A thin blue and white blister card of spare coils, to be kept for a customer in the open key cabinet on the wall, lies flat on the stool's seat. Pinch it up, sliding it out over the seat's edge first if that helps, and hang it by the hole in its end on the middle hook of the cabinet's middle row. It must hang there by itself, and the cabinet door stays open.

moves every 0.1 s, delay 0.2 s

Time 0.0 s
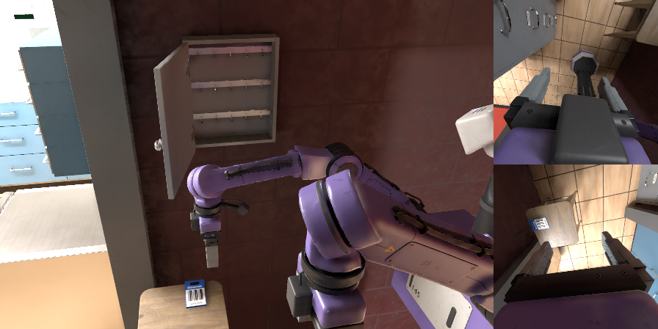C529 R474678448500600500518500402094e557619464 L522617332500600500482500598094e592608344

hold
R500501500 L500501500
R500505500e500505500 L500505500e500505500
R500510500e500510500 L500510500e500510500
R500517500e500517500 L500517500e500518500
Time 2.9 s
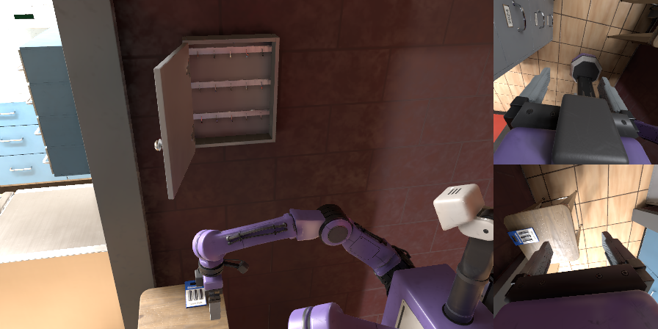C529 R474728448500600500518500402094e557667464 L522666332500600500482500598094e593654344

R500527500e500530500 L500527500e496533501
R500522500e500528500 L500522500e493533502
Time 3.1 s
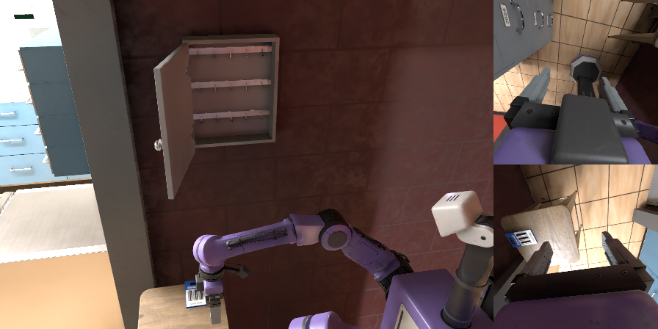C529 R475733448500600500518500402094e557674464 L522672332500600500482500598094e593661344

R500516500e500521500 L500516500e494525501
Le496515501
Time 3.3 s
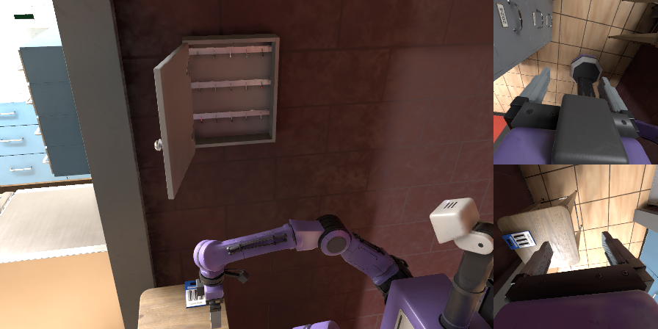C529 R474736448500600500518500402094e557676464 L522675332500600500482500598094e593664344

hold
hold
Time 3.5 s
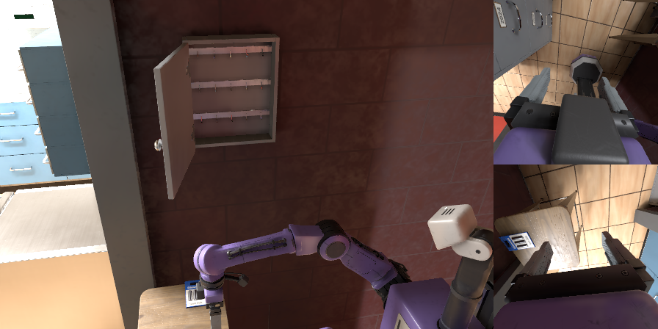C529 R474739448500600500518500402094e557680464 L522678332500600500482500598094e592669344

L500501500
hold
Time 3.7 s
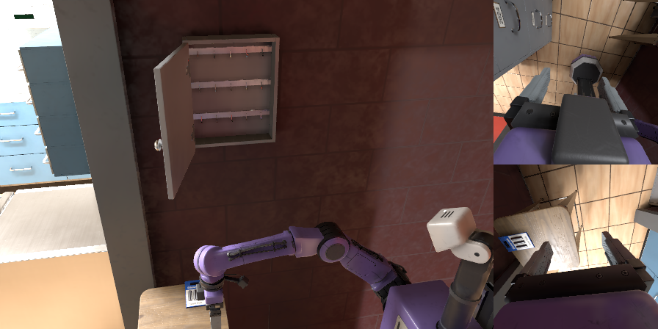C529 R474740448500600500518500402094e557682464 L522679332500600500482500598094e592670344

hold
hold
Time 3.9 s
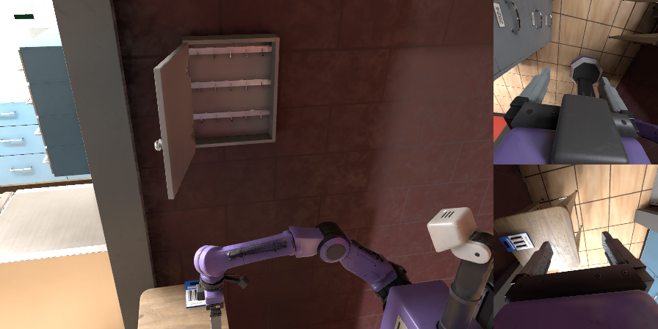C529 R474740448500600500518500402094e557682464 L522679332500600500482500598094e592670344

R498506510500493498500
R494511521501485496500
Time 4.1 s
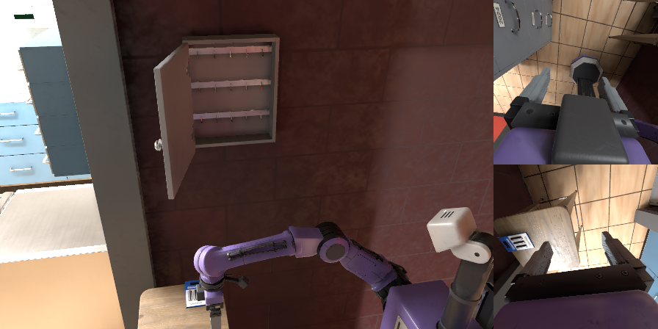C529 R474740448500600500518500402094e557682464 L522679332500600500482500598094e592670344

R490519536503474493500
R487523548504465490500
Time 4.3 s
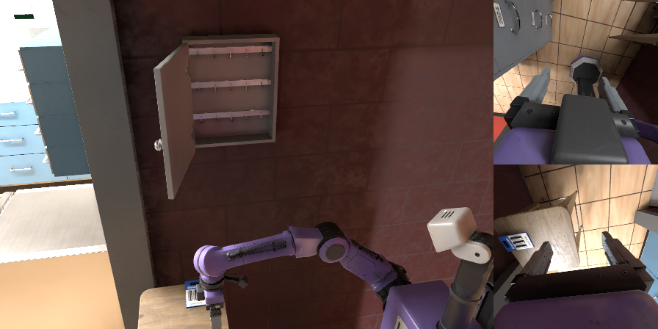C529 R474741449501600500521500402094e557682464 L523679332500600500482500598094e592670344

R485526558506459489500
R484526563507457489500
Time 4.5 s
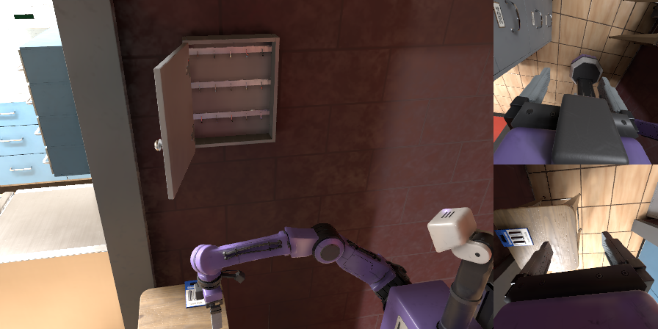C529 R472744456506600503538500408094e552687468 L522679332500600500482500598094e592670344

R483526566509456490500
R483526567510455491500
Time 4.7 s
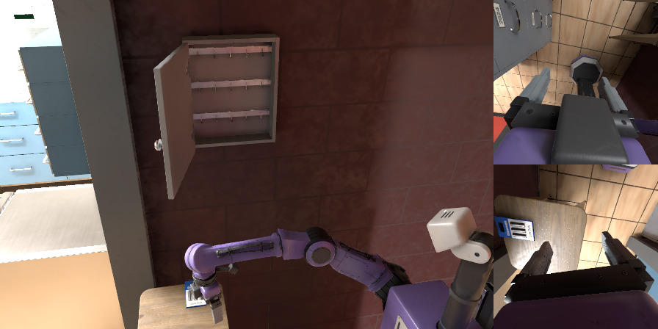C529 R470747463510599506553500415094e550691469 L522679332500600500482500598094e592670344

R482526568512455492500
R480527567513454493500
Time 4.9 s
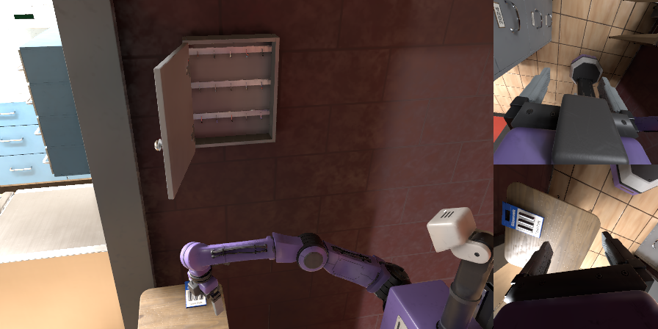C529 R467752475513598514575500434094e544701473 L522679332500600500482500598094e592670344

R478530565514454495500
R476532561514455496500
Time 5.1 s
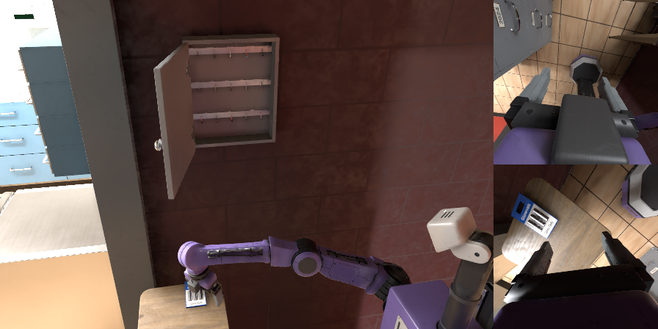C529 R465755483513597521586500449094e542705474 L522679332500600500482500598094e592670344

R475534553514457498500
R475535543513461500500
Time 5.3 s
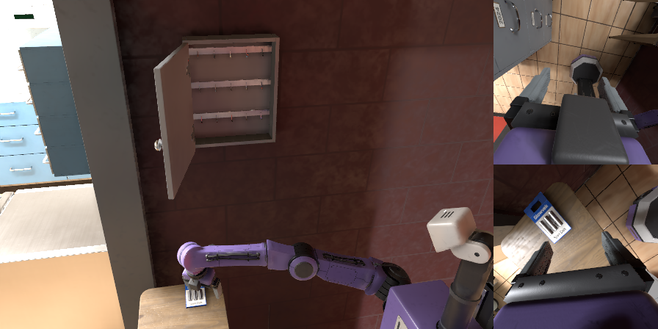C529 R462760493509595530596500471094e541710475 L522679332500600500482500598094e592670344

R477534530510469501500
R481530519507478501500
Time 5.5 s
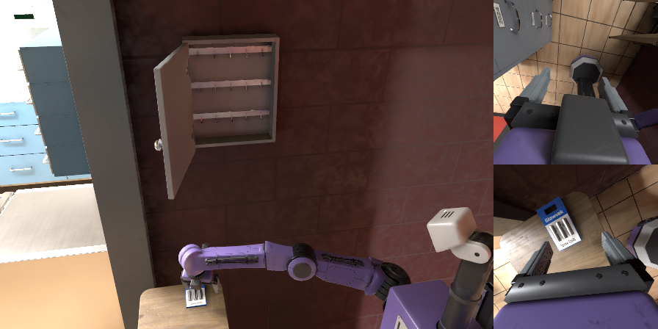C529 R458765501503593538600499492094e540712477 L522679332500600500482500598094e592670344

R486521510505487501500
hold
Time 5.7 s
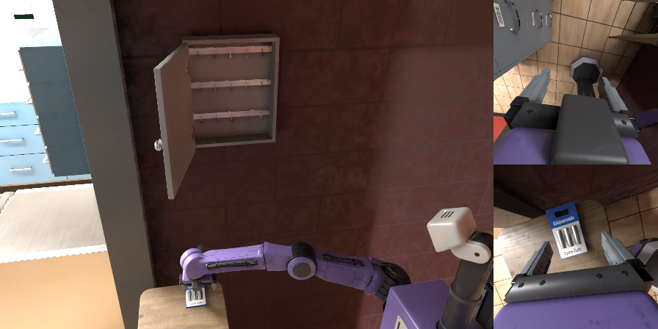C529 R455771506497590542600499509094e540712478 L522679332500600500482500598094e592670344

hold
R498501500500499501500
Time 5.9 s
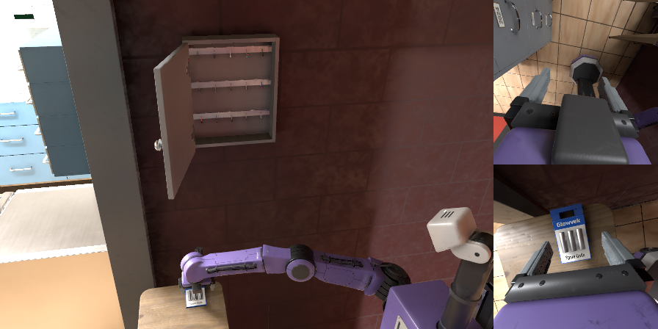C529 R453774508493589545599499516094e540715478 L522679332500600500482500598094e592670344

hold
R500500500
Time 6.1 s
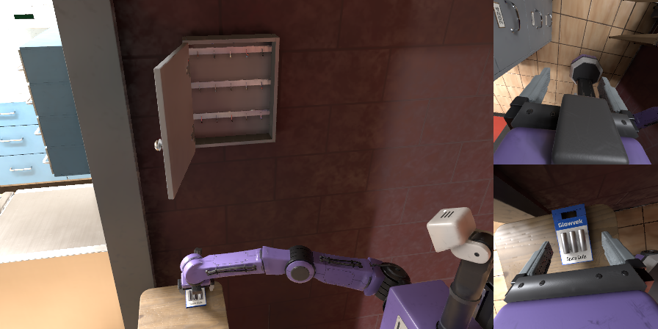C529 R452775508493589545599499517094e540716478 L522679332500600500482500598094e592670344

hold
hold
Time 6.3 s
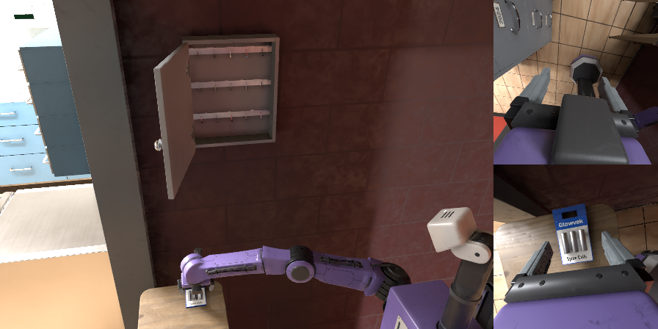C529 R452775508492589545599500517094e540716478 L522679332500600500482500598094e592670344

hold
R499507500502500500500
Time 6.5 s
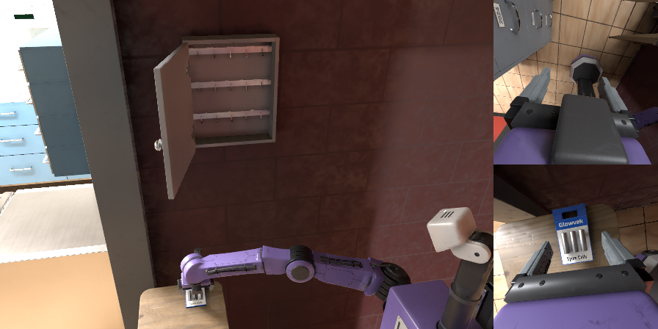C529 R452775508492589545599500517094e540715478 L522679332500600500482500598094e592670344

R497513501503500501500
R497519501
R497519501503499501500
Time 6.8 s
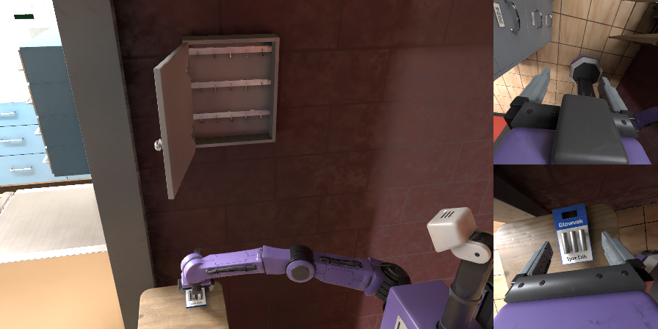C529 R452775508492589545599500517094e540716478 L522679332500600500482500598094e592670344

R498517501
R499514500
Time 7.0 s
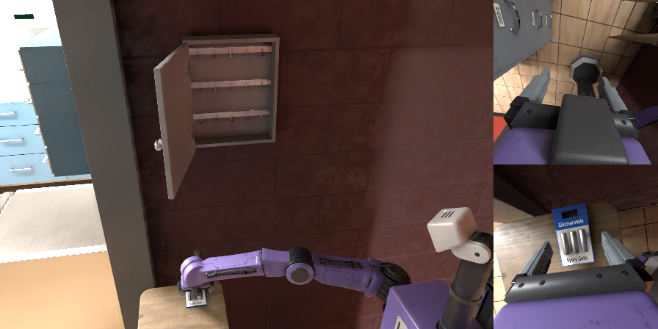C529 R451778508492588547599500517094e539719478 L522679332500600500482500598094e592670344

R499511500
R500509500
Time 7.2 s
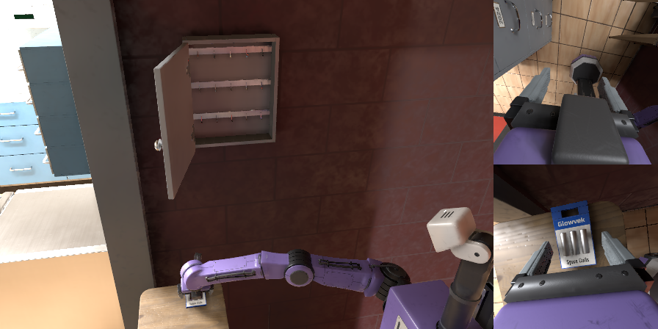C529 R451780508491588547598500518094e539719477 L522679332500600500482500598094e592670344

hold
hold
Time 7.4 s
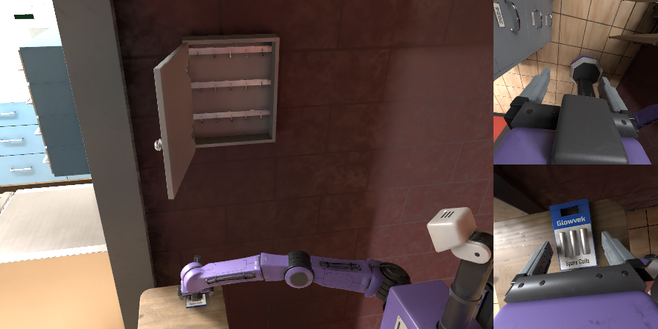C529 R451782508491587548598500518094e539720477 L522679332500600500482500598094e592670344

hold
R500501500500500500473
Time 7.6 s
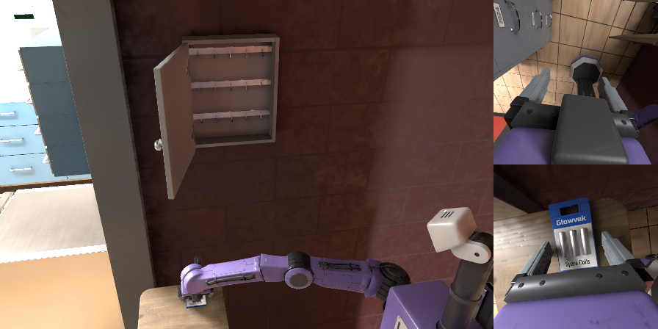C529 R451784508491587548598500518094e539721477 L522679332500600500482500598094e592670344

hold
hold
hold
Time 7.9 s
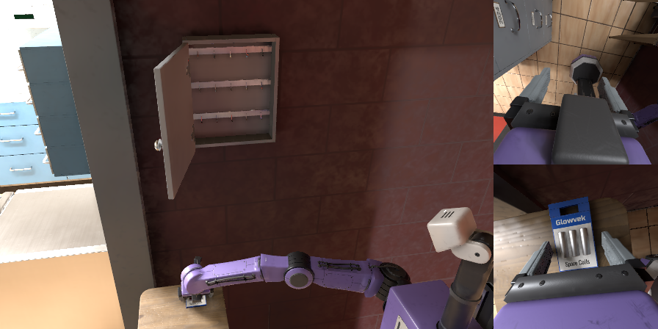C529 R451784508491587548598500518094e539721477 L522679332500600500482500598094e592670344

hold
hold
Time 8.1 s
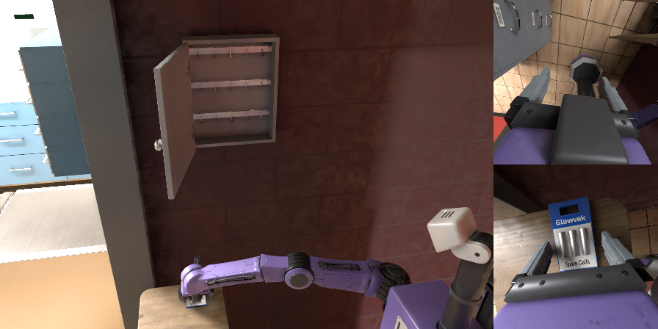C529 R451784508491587548598500518092e539721477 L522679332500600500482500598094e592670344

hold
hold
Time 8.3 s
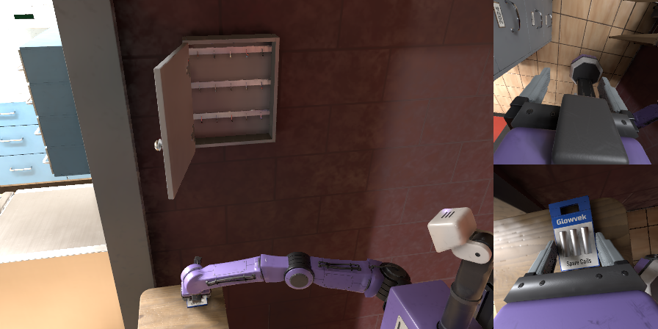C529 R451784508491587548598500518073e539721477 L522679332500600500482500598094e592670344

R501493500
R503485500
R506475499
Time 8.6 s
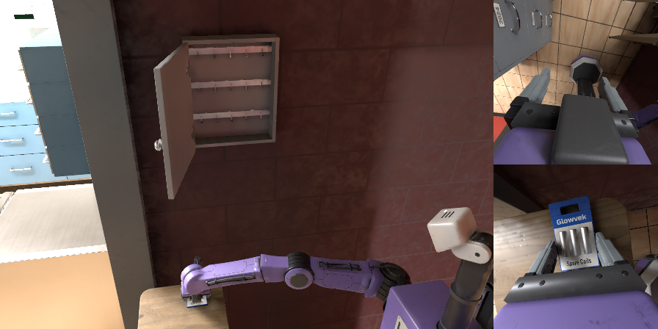C529 R451784508491587548598500518073e539721477 L522679332500600500482500598094e592670344

R507469499
R508469498
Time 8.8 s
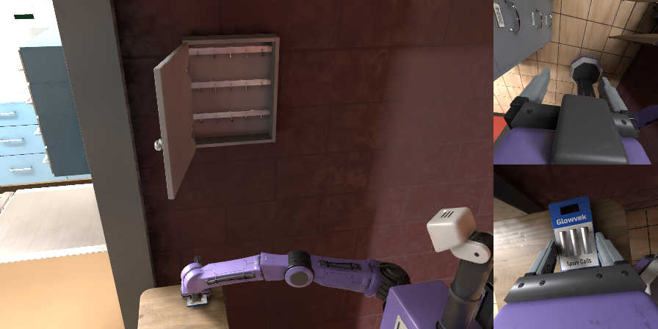C529 R452781508491587548598500518073e539717477 L522679332500600500482500598094e592670344

R507474499
R504483499
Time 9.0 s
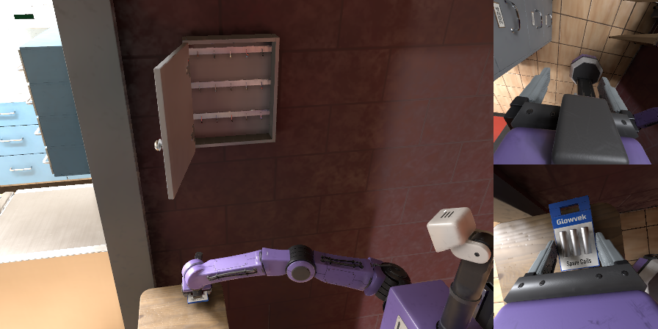C529 R453777508491587548598501518073e540714477 L522679332500600500482500598094e592670344

hold
R501496500
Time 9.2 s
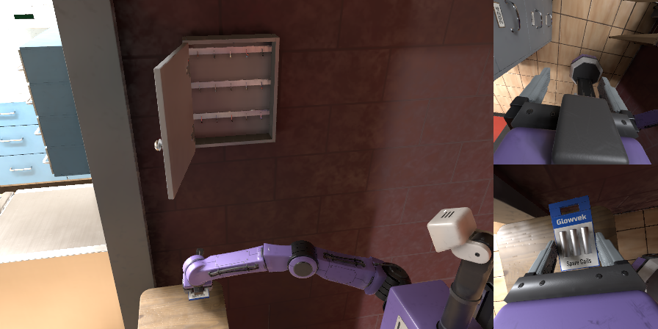C529 R454773508491587548598500518073e541710477 L522679332500600500482500598094e592670344

hold
hold
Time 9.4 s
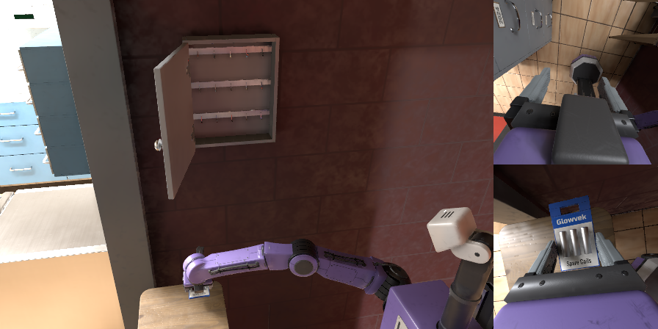C529 R454772508491587548598500518073e541708477 L522679332500600500482500598094e592670344

hold
R503488500
R507474500
